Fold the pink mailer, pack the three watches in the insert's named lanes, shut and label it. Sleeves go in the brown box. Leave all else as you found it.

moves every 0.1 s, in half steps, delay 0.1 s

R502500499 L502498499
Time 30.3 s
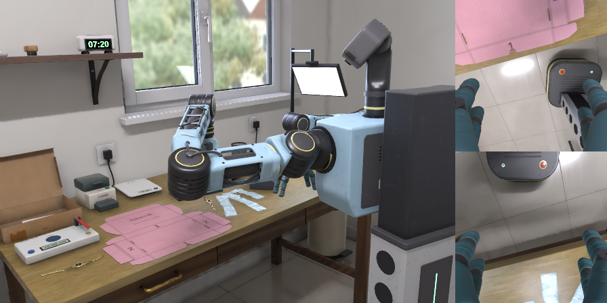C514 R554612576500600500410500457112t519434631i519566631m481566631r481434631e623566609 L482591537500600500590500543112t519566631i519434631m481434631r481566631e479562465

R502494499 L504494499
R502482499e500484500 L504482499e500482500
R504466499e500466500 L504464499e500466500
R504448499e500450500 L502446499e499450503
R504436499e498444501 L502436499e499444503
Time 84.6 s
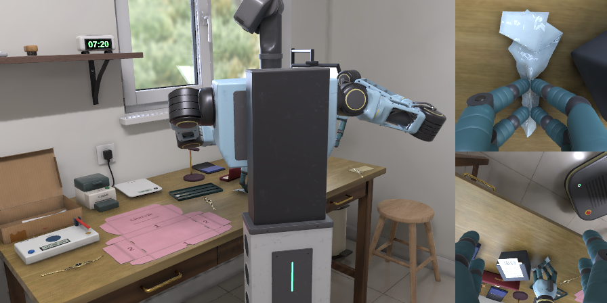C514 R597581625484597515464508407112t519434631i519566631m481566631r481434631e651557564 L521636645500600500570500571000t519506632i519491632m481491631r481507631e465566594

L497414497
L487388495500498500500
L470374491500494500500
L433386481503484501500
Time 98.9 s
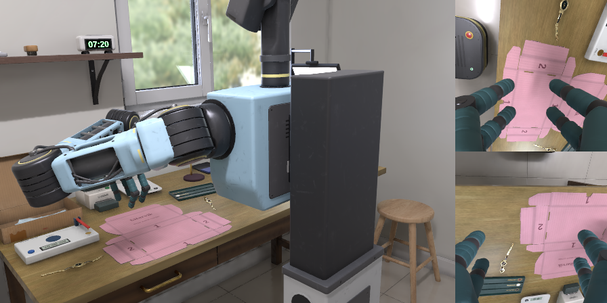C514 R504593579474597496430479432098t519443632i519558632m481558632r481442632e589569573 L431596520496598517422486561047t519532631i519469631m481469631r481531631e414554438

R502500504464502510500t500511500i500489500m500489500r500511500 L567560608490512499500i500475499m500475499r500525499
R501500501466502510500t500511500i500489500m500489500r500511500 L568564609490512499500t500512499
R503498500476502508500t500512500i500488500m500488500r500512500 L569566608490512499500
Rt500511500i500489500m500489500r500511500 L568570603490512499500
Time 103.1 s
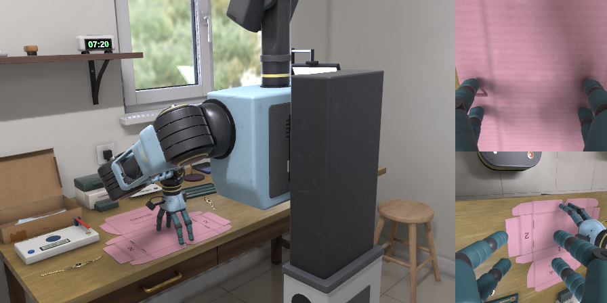C514 R504593579468591473431458441050t519467631i519533631m481533631r481467631e590571572 L456639552500600500435500576112t519566631i519434631m481434631r481566631e437569478

L551504441
L550504443500496500500
L547504446
L542504452
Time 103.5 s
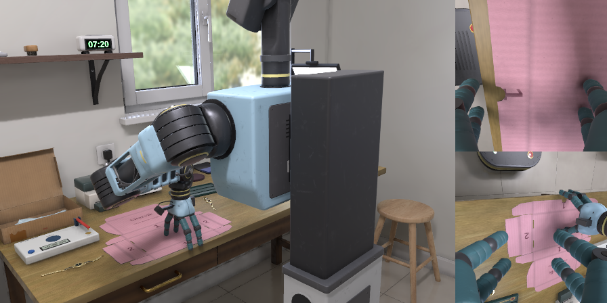C514 R504593579468591473431458441050t519467631i519533631m481533631r481467631e590571572 L463639544499600500434499575112t519566631i519434631m481434631r481566631e435571474

L534504460499498499500
L523506472
L512504484t500499501r500499501
hold
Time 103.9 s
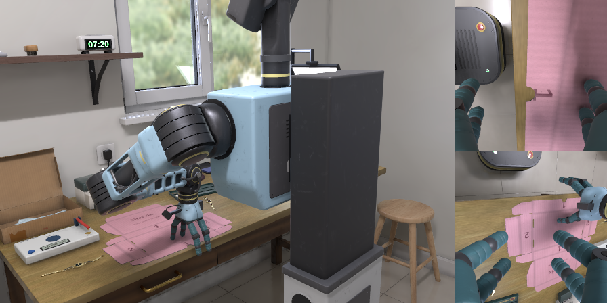C514 R504593579468591473431458441050t519467631i519533631m481533631r481467631e590571572 L469640538499600501433499574112t519567630i519434631m481434631r481567630e434573471

Lt500497501
Lr500496502
Lt500496501
L499496499500500500500t500496502r500495502
L493486505499500499500t500496502
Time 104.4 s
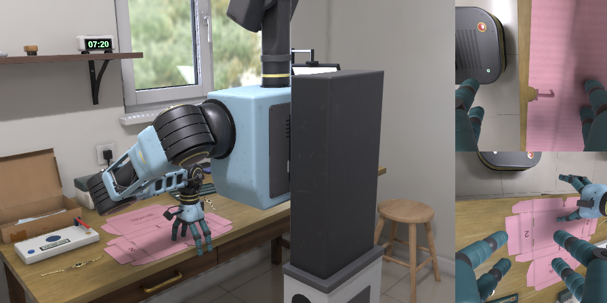C514 R504593579468591473431458441050t519467631i519533631m481533631r481467631e590571572 L469640537499600501433499574112t519567630i519434631m481434631r481568630e434574470

L485474513r500495502
L472474531498502496500r500497501
L457480547t500501499r500501499
L447488557t500502499r500502499
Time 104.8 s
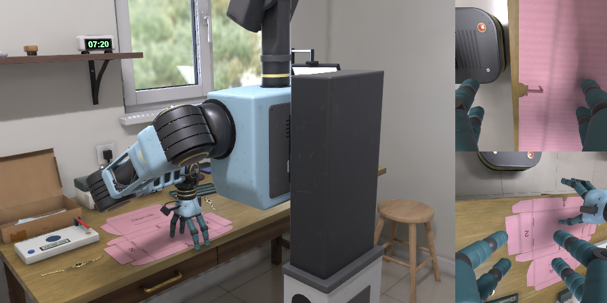C514 R504593579468591473431458441050t519467631i519533631m481533631r481467631e590571572 L467637540500600500433500574112t519564632i519434631m481434631r481564632e433572471

L442494560500502500500
L444502557
L451510550500504500500
L466522534
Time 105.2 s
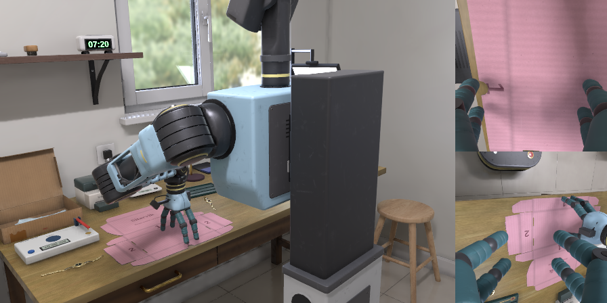C514 R504593579468591473431458441050t519467631i519533631m481533631r481467631e590571572 L457636550501600499434501575112t519566631i519434631m481434631r481566631e436569477

L480526519
L490520507
hold
hold
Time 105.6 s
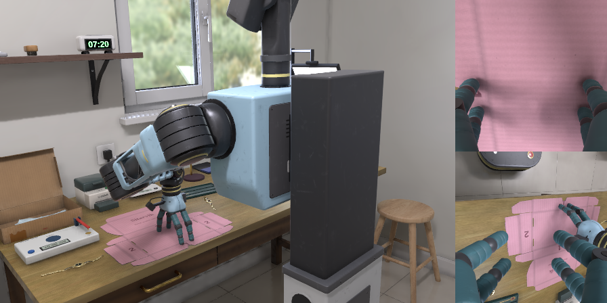C514 R504593579468591473431458441050t519467631i519533631m481533631r481467631e590571572 L454639554501600499435501576112t519566631i519434631m481434631r481566631e439569481

hold
R499500499
hold
Li500500501
Lm500500501
L500502497
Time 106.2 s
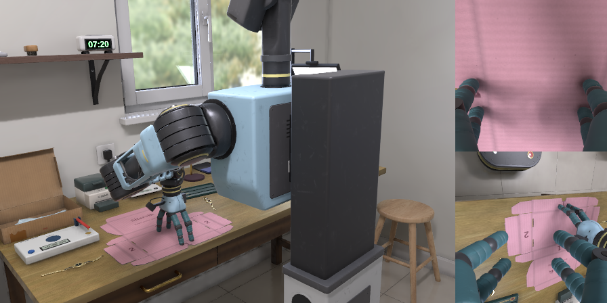C514 R504593579468591473431458441050t519467631i519533631m481533631r481467631e590571572 L454639554500600500435500576112t519566631i519434631m481434631r481566631e439569481

Lt499501500r500501500
L504502493
L512502484
L523502472
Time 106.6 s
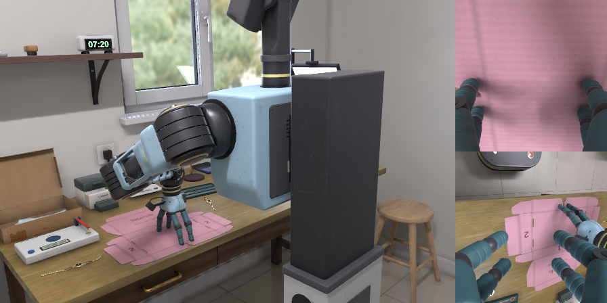C514 R504593579468591473431458441050t519467631i519533631m481533631r481467631e590571572 L454639554501600500435501576112t518566631i519434632m481434632r481566631e439569481

L531502463
L535502456500498500500t500499500
L538502453i500500499m500500499
L541502453t501498500r500498500
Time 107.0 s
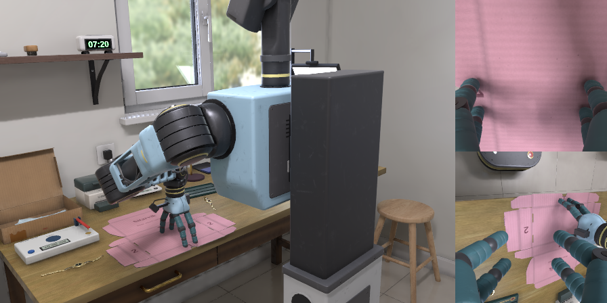C514 R504593579468591473431458441050t519467631i519533631m481533631r481467631e590571572 L458639550500600500435501576112t518567631i519434632m481434632r481568631e437570478

L541502453499498499500
L539502455
L536502457499498499500r500498501
L531502463t500499501
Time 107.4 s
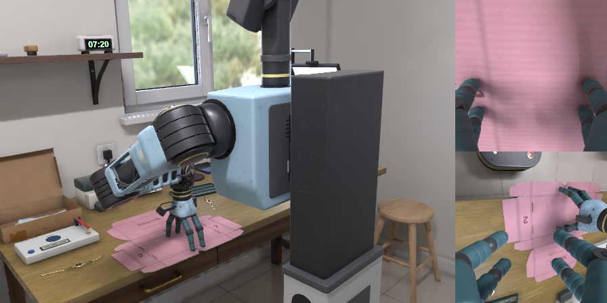C514 R504593579468591473431458441050t519467631i519533631m481533631r481467631e590571572 L464639543500600500434501575112t519566630i519434631m481434631r481567630e435572473

L526502469500498500500
L519502477t500498501r500497501
L512502484499498499500
hold
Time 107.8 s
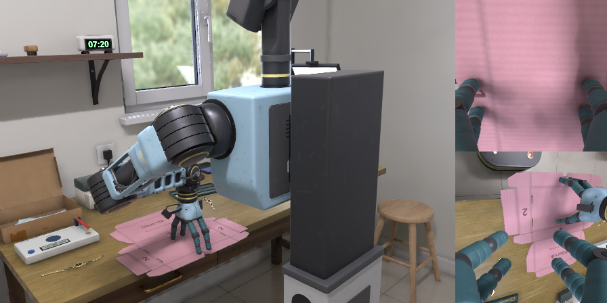C514 R504593579468591473431458441050t519467631i519533631m481533631r481467631e590571572 L469639539500600500433500574112t519567631i519434631m481434631r481567631e434573471

Lm500500501r500498501
Li500500501
hold
hold
L508502488t499498501
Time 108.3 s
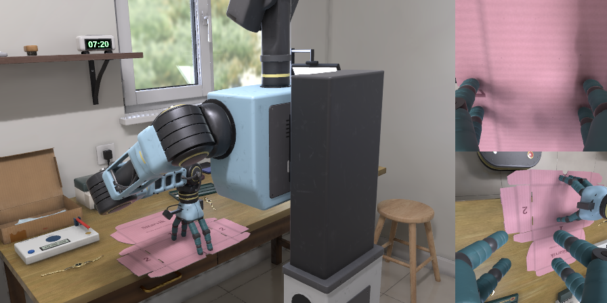C514 R504593579468591473431458441050t519467631i519533631m481533631r481467631e590571572 L469639538501600500433501574112t519566631i519434631m481434631r481566631e434573471

L512504484500498500500
L512504484m500500499
Li500500499
Lt500498501r500497501
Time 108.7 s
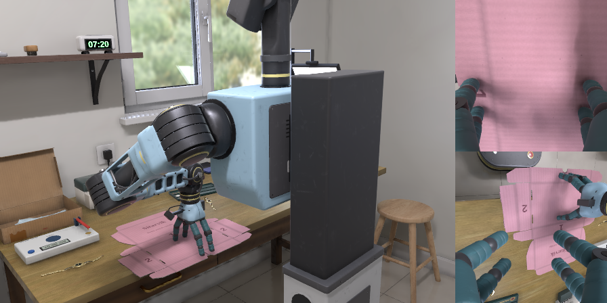C514 R504593579468591473431458441050t519467631i519533631m481533631r481467631e590571572 L471639536500600500432500573112t518566631i519434631m481434631r481566631e434574470

hold
L501502493
hold
Lt501498501
hold
R496504502497500503500
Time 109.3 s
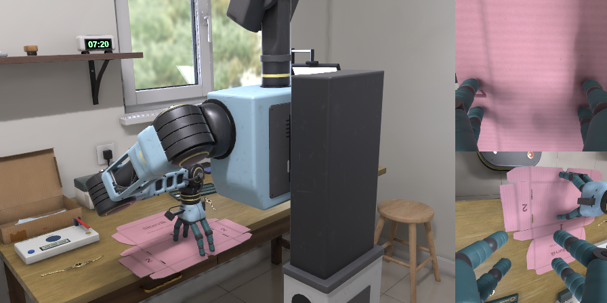C514 R504593579468591473431458441050t519467631i519533631m481533631r481467631e590571572 L471639536500600500432500573112t518566631i519434631m481434631r481566631e433574470

R484520512491500510500
R467538524484498518500
R452554535480498522500
R442564542480498525500 L501502496500500500500
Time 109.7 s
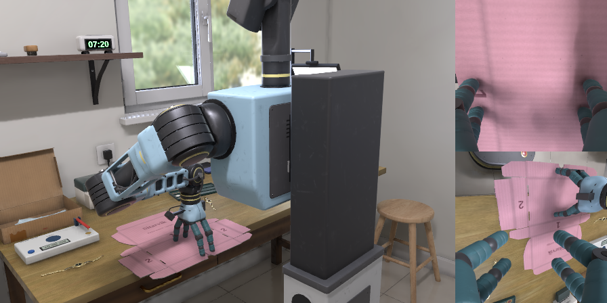C514 R501597581463587467434450443050t519467631i519533631m481533631r481467631e589573571 L471639536500600500432500573112t519566631i519434631m481434631r481566631e433574470

R437570545478500526500 L503502494507500507500
R435572547478500526500 L504500493513500512500
R437572545478500526500 L505498491518498516500t500498500i500500501m500500501
R437572545480500528500 L505498491520498516500m500501501r500499501
